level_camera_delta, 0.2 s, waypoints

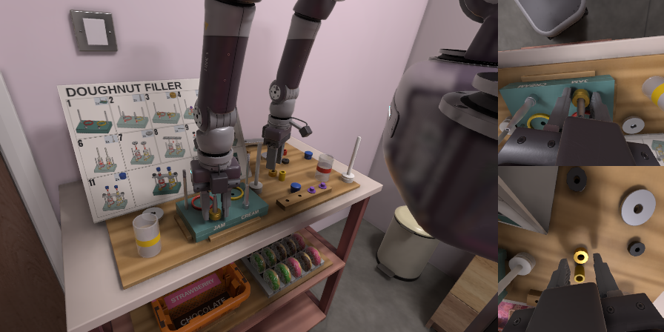R 106 380 713, -1 100 0, 48 1 87, 40. L -50 372 450, 1 100 0, -95 0 -31, 33. Base. Camera 438, 3 49 87, 100 -7 0

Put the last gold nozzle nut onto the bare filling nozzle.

R500500500 L500500500499498501500 B500500500
